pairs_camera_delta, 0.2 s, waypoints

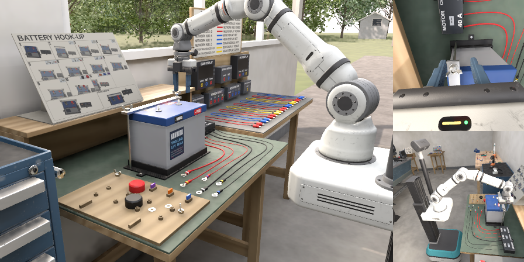R -59 -172 1378, -1 96 29, 88 15 -46, 45. Base. Camera 487, 1 -96 -30

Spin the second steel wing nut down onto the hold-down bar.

position x=+23 y=+5 z=-19 rotation rx=+0.1 ry=+0.0 rz=+0.1 | base forward=+0 left=+0 turn_left=+0.0
